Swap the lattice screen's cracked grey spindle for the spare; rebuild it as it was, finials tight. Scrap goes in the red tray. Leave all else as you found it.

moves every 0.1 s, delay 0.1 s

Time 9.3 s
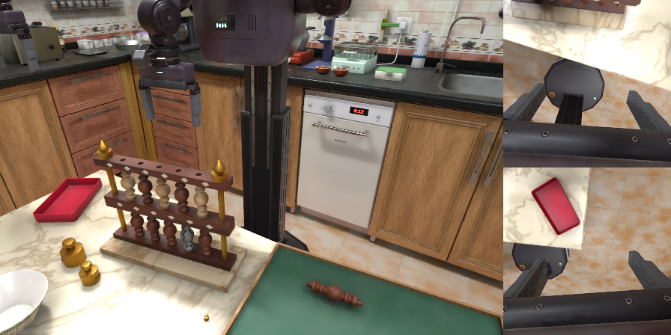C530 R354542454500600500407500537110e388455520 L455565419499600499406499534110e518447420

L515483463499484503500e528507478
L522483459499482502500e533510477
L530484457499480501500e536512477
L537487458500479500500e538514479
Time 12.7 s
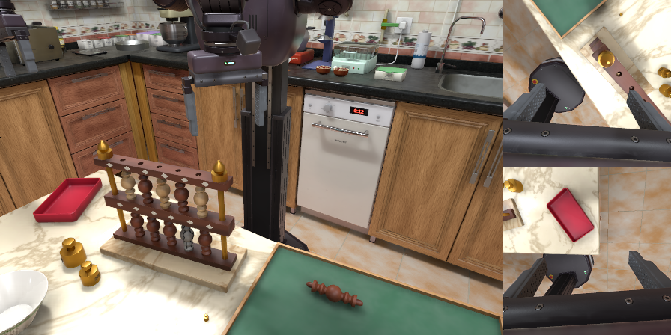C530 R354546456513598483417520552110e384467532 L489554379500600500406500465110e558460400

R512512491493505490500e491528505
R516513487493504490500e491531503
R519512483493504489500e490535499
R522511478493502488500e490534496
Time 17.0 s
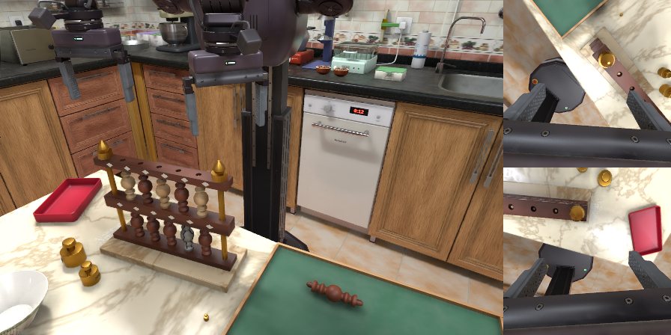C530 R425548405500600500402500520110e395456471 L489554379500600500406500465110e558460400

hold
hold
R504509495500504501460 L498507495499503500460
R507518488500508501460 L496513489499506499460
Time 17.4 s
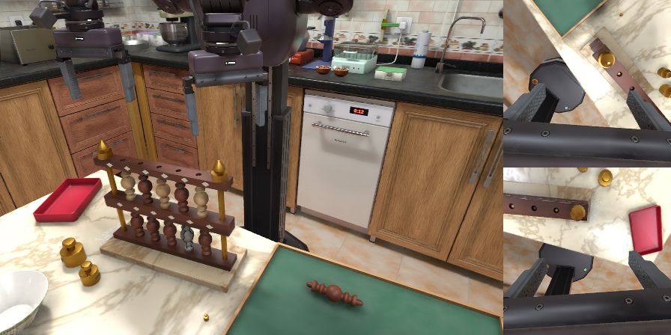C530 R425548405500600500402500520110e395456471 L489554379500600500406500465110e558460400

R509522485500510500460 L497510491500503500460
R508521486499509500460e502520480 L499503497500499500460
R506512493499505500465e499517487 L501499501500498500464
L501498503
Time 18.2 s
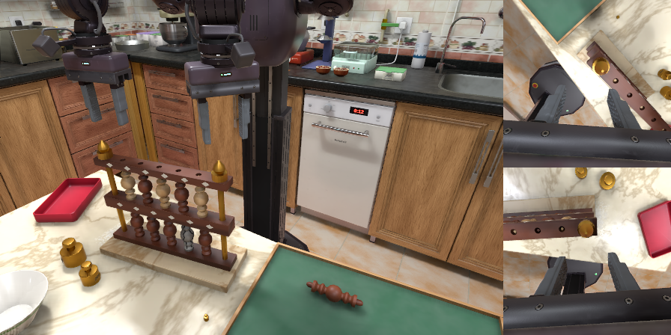C530 R429557399500600500406500534055e396464462 L488558376500600500405500468056e555462398

hold
hold
L500499502
hold
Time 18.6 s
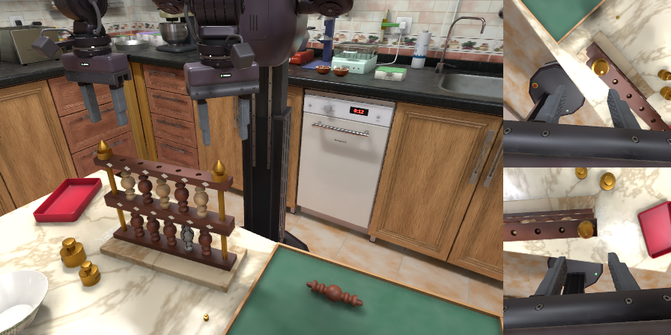C530 R429558399500600500406500534055e396464462 L488558375500600500405500468056e555462398

hold
hold
R499501499500502500500 L497506492500504500500
R498503496500504500500 L495514484500507500500
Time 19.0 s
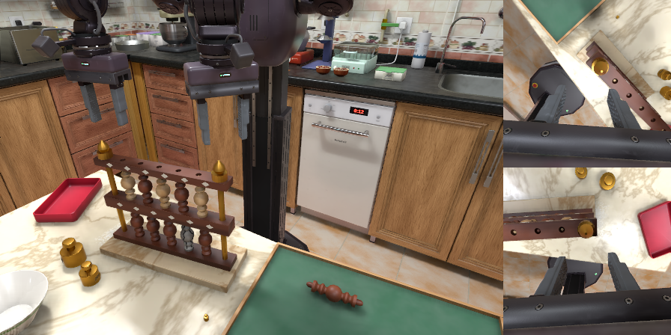C530 R429558399500600500406500534055e396464462 L487558375500600500405500469056e555462398

R497506492500508500500 L495519483500507500500
R496508488500512500500 L496521487499506500500
R496510488500512500500 L498520494
R497512490500511500500 L500518500
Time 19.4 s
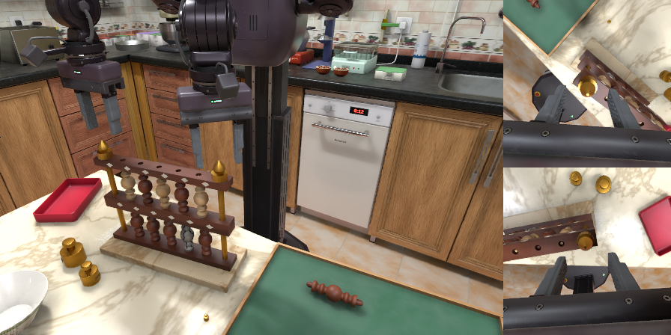C530 R427561394500600500412500547055e397466460 L485567368501600500402500478056e549466396

R498515494500507500500 L501513502500500501500
R499516498499503500500 L501508501
R500516501e498517493
R500515501 L500500501
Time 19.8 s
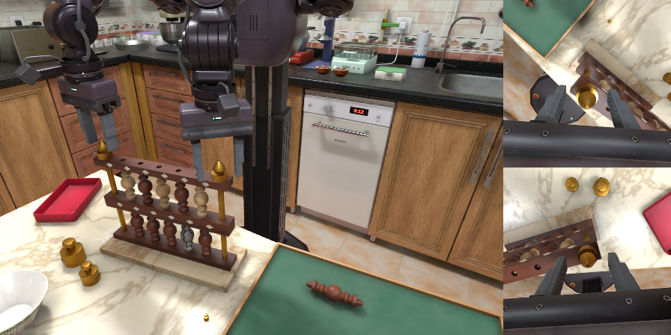C530 R426568391500600500416500555055e397471456 L485573368500600500402500478056e548469395

R500511501500500500500
R500506501
hold
hold
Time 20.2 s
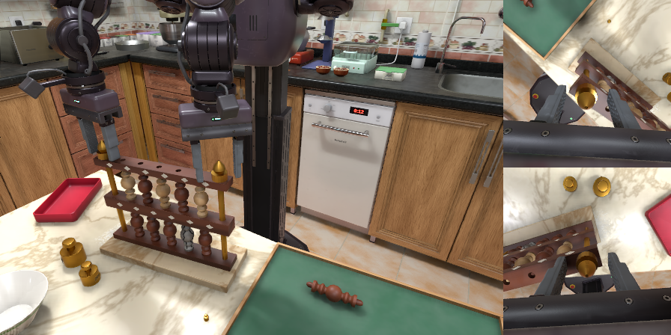C530 R425572391500600500416500555055e396475455 L485573368500600500402500478056e548469395

R501500502500500500460 L501499502500500500460
R501500501500500500460 L501499501500500500460
R501499501500500500460 L500499501500500500460
hold
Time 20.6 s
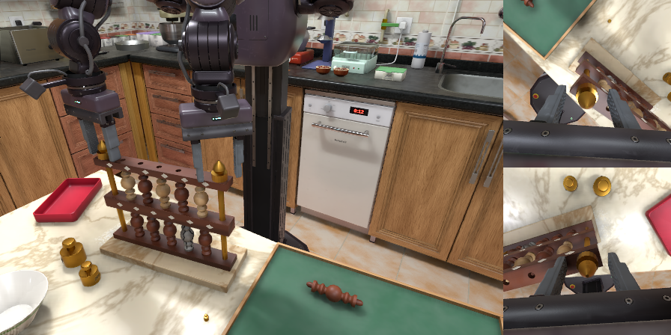C530 R426573391500600500416500555055e396476455 L485572368500600500402500478056e548469395

R500499501500500500460
R500499501500500500465 L501500501500500500460
hold
hold
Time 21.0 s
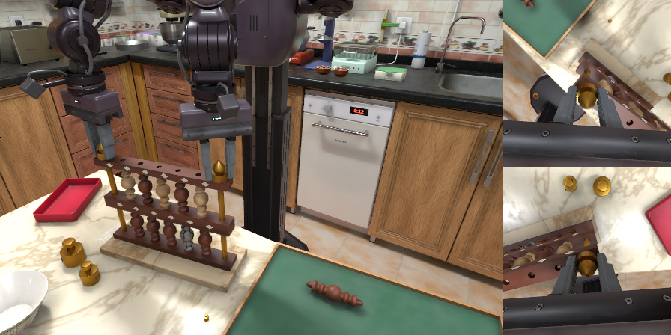C530 R426572391500600500416500555026e396476455 L485572368500600500402500478027e548469395

R501499501500498500500 L500500501500497500500
R501499501500485500500 L500500501500485500500
R501499501500470500500 L500499501500471500500
R501499501500458500500e507491498 L500499501500458500500
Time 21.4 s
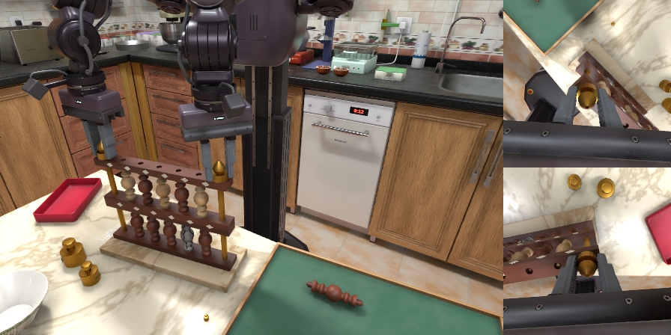C530 R426572391500600500409500541026e397475455 L485572368500600500407500464027e548470394

R501499501500450500500 L500499501500449500500
R500499501500447500500e505495498 L500499501500447500500
R500499501500447500500e502500498 L500499501500447500500
R500499501500447500500e501502498 L501499501500446500500
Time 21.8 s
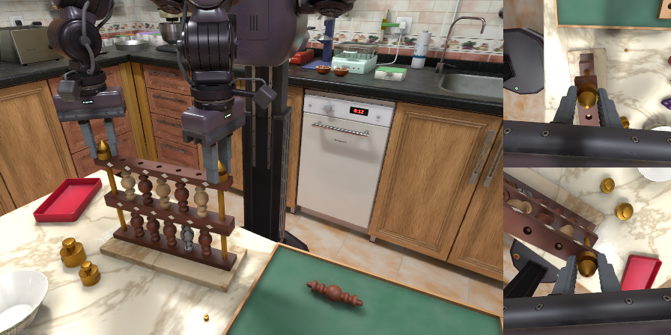C530 R426572391500600500406500467026e399471455 L485572368500600500458500409027e550475392

R500499501500446500500e501503498 L501499501500446501500
R500499501500446500500 L501499502500446501500e500506498
R500499501500446500500e502501498 L501499502500446500500e497501499
R499499501500447500500 L501499502500447500500e496499500
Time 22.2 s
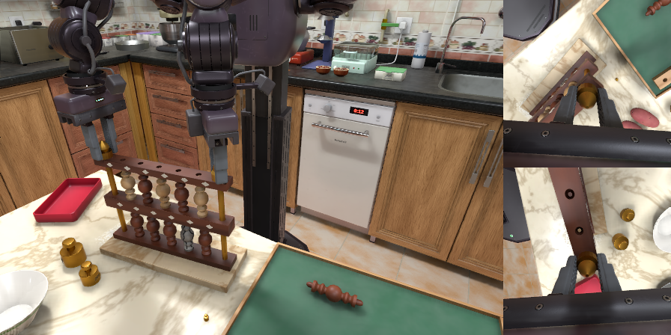C530 R426572391500600500460500408026e399471455 L485572368500600500539500408027e552479391

R499499501500447500500e501504498 L500499502500447500500e497500500
R499499501500446500500e500505497 L500499502500447500500e497503499
R499499501500446500500e501504497 L500499502500446500500e497502499
R500499500500447500500 L500499502500446500500e497500500
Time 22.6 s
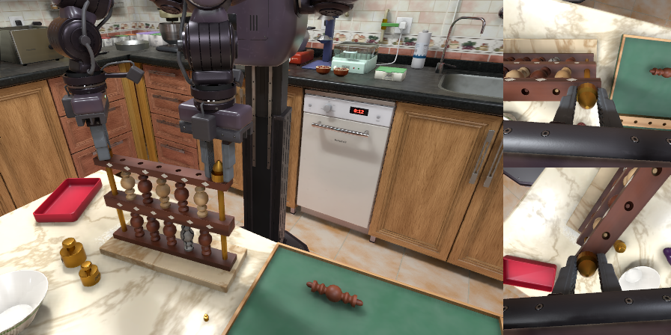C530 R426572392500600500541500409026e398471455 L485572368500600500594500465027e552479391

R500499500500447500500e504501497 L500499502500447500500e497500500
R500499500500446500500e501505497 L500499502500447500500e498501499
R500499500500446500500 L500499502500447500500e497500500
R500499500500447500500e503500497 L500499502500446500500
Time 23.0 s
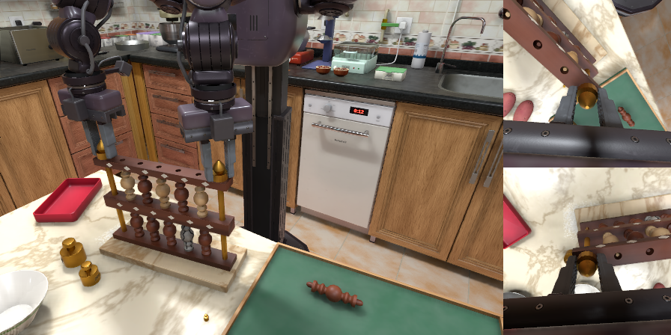C530 R426572392500600501595500468026e399471455 L485572368500600500589500545027e552479391

R501499501499447500500e501502498 L500499502500446500500e497501500
R501499501499446500500e500503498 L500499502499446501500e498501500
R501499501500446500500e502503497 L500499502499447501500e497499500
R501499501500447500500e502502497 L500499501500447500500
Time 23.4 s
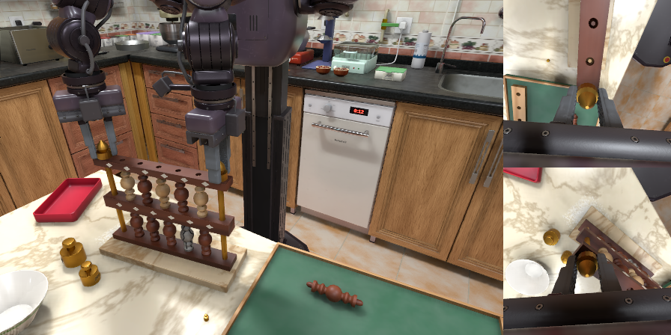C530 R425572391500600500588500547026e399471455 L485572368500600500528500596027e552479391

R501499501500446500500e501503497 L500499501499446500500e496500500
R502499501500446500500 L500499501499446501500e497500500
R502499501500446500500e503501497 L500499501499446500500e497499500
R502499501500446500500 L500499501499446500500
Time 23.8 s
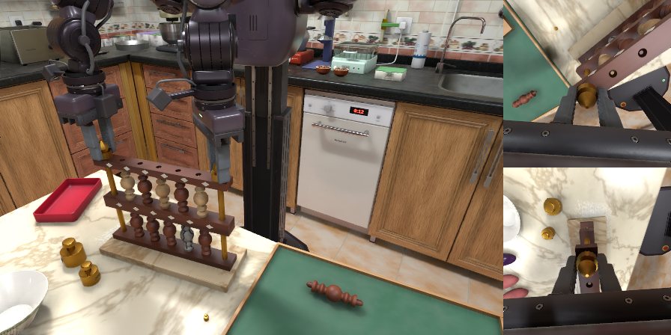C530 R425572391499600500525500597026e399470455 L485572368500600500448500585027e552479391

R502499501500448499500 L500499501499448500500e498507498
R502499502500454499500 L500499501499455500500
R502499502500464500500 L500499501499464500500
R502499502500480500500 L500499501500479500500
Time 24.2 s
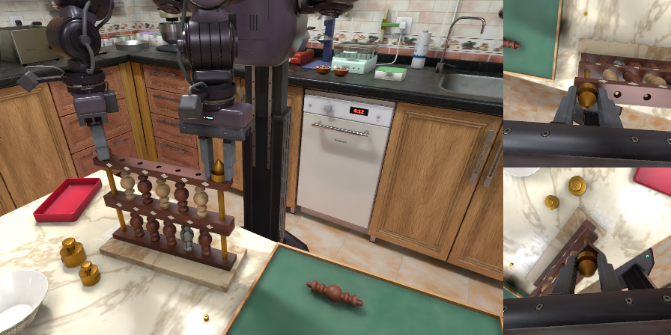C530 R425572391500600500454500589026e401468455 L485572368500600500404500529027e553481391

R502499502500493500500
hold
hold
R502499502500501500520 L500499501500500500519
hold
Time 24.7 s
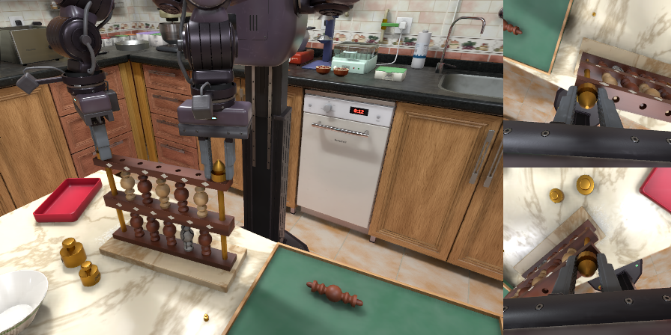C530 R425572391499600500444500583026e402467455 L485572368500600500401500517027e553482390

hold
hold
hold
hold
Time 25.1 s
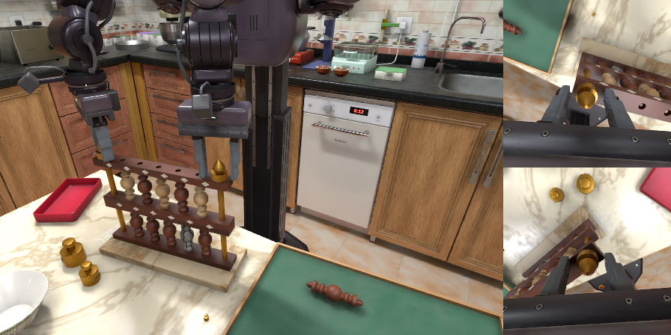C530 R426572391500600500444500583046e402466455 L485572368500600500401500517046e553482390

R500499501500508500500 L501500501500509500500
R500499501500522500500 L501500501499523500500
R500500501500536500500 L501499501499536500500e495491502
R500500502500546500500 L501499501500546500500
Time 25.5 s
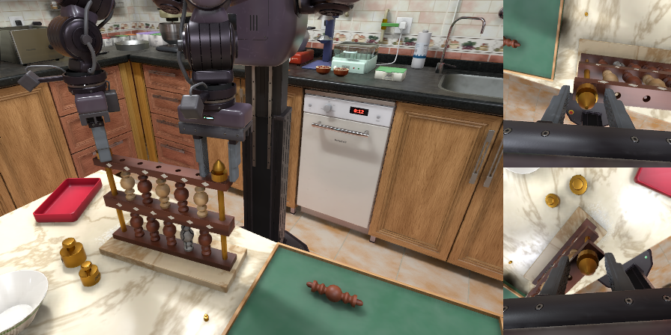C530 R426572391500600500465500594046e401468455 L485572368500600499408500540046e553482390

R500499502500552500500 L500499501500551500500
R500499501500554500500 L500499501500553500500e492489503
R500500501500553500500 L500499502500554499500
R500500502499553500500 L500499502500554500500
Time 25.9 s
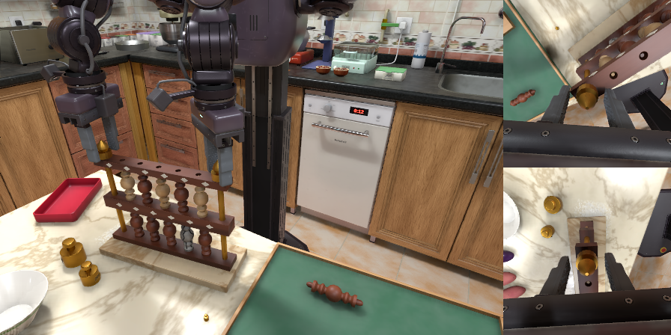C530 R426572391500600500542500591046e398473455 L485572368500600500464500593046e551477392

R500499502499553500500 L500499501500553500500e492489504
R501499501500553500500 L501499501500553500500
R501499501500554500500e501506497 L501499501500553500500e494494502
R501499501500554500500e502502497 L501499501500553500500
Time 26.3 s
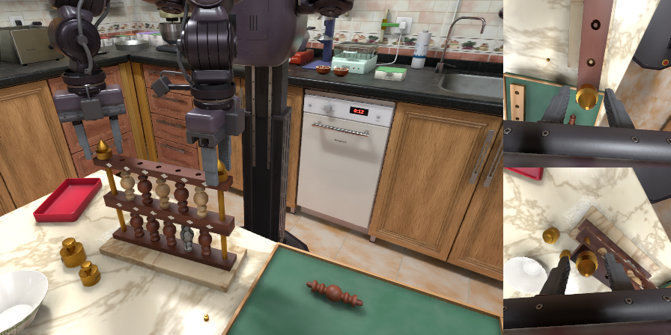C530 R426572391500600500595500532046e395479455 L485572368500600500543500590046e549471394

R501499501500553500500e503499497 L501499501499554500500e497502499
R500500501500553500500e502501498 L501499501499554500500e500506498
R501500501500554500500e503500498 L501500501500554500500e498505498
R501499501500554500500 L500500501500553500500
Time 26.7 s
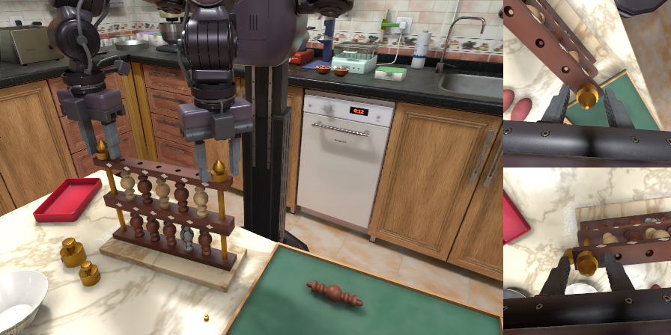C530 R426572391500600500588500452046e395479455 L485572368500600500596500529046e549471394

R500499501500553500500e501502497 L501499502500553500500e496499501
R500500502500554500500e503499498 L501499502500554500500e498503499
R501499502500554501500e503500497 L501499501500554500500e497503499
R501499501500553501500e502501497 L501499501500553500500e497503499
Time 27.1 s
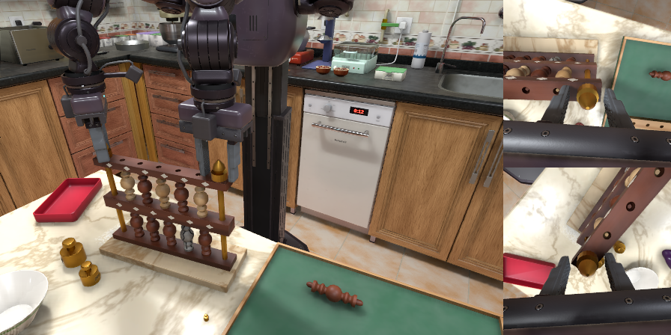C530 R426572392500600500524500403046e395479455 L485572368500600500586500450046e549470394

R501499501500553500500e502500498 L500499501499553500500
R500499501500554500500e502500498 L500500501499554500500e496501499
R500499501500554500500 L500499501500554500500e498504498
R501499501500553500500e502502498 L501500501500553500500e497503499
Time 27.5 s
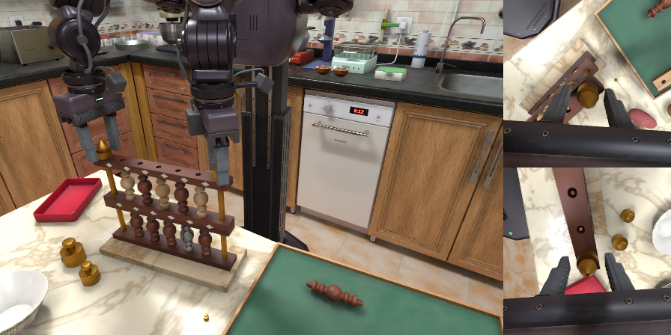C530 R426572391500600500445500417046e395479455 L485572368500600499522499402046e549470394

R500500502500553500500e502500498 L501500501500553500500e497503499
R501499501500554500500e503498498 L501499501500554500500e497502499
R501500501500554500500 L501499501500554500500e497503499
R501499501500553500500e502503497 L501499502500554499500
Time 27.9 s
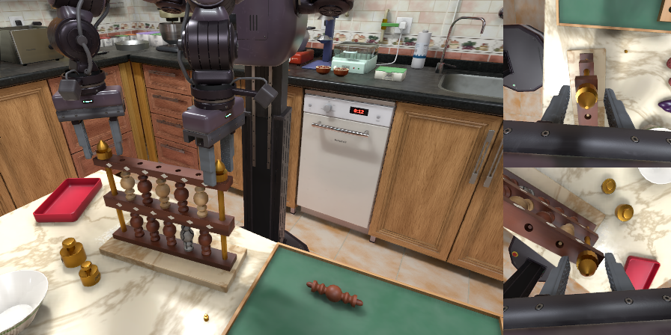C530 R426572391500600500401500484046e395479455 L485572368500600500443500418046e549470394

R500499502500549500500e502500498 L501499501500549500500
R500499502500542500500 L500499501500541500500
R500500502500529500500 L501499501500528500500
R500500501500513500500 L500499501500513500500
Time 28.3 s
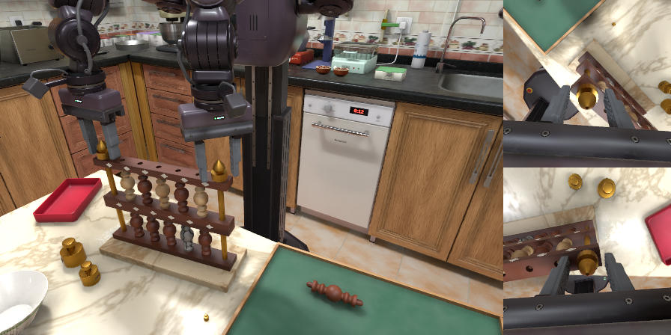C530 R426572392500600500413500550046e394480455 L485572368500600500404500472046e547467395

hold
R501499501
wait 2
R501499501 L501499501
R501499500500500500460 L502499501500500500460
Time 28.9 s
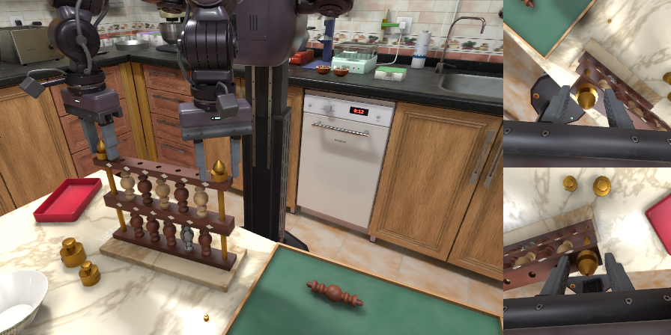C530 R426572391500600500417500555046e394481455 L485572368500600500402500478046e547467396

R501499500500500500460 L501499501500500500460
R501499501500500500460 L501500501499500500460
hold
L501499501500500500460
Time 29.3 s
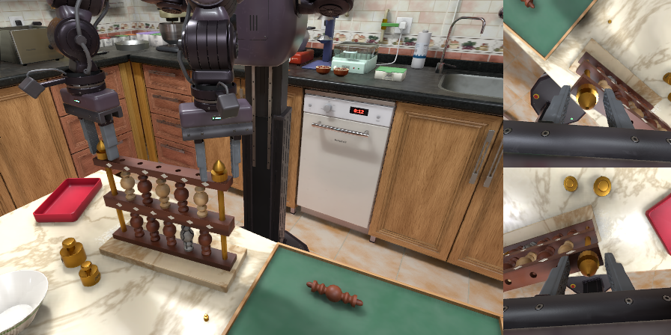C530 R426572391500600500417500555045e394481455 L485572368500600499402500479037e547466396

R500500502499500500462 L500499501500500500470
hold
R501500501500500500500
R501500501500492500500 L501499502500492500500
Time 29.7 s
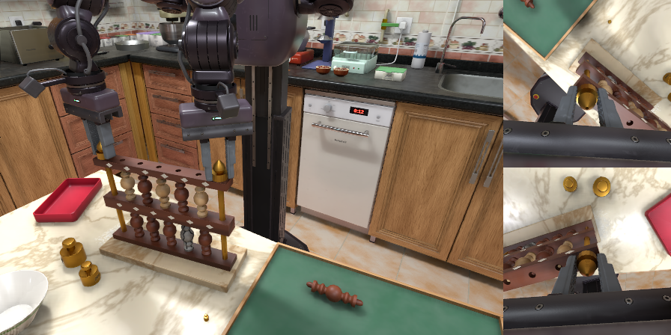C530 R426572391500600500417500555026e394481455 L485572368500600499402500479027e547466396

R501499501500477500500e505494497 L501499502500477500500
R501499501500464500500 L501499502500464500500
R501499501500454500500 L500499502500454500500
R501499501500448500500e508490497 L500499502500448501500
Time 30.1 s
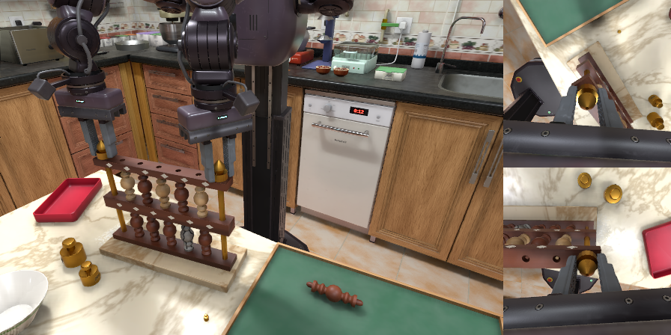C530 R426572391500600500402500517026e395479455 L485572368500600499419500441027e548469395

R501499501500446500500 L500498501500446501500
R501499501500446500500 L500498501500446501500
R501499501500447500500e510488497 L500498501500447501500
R501499501500447500500 L500498501500447501500
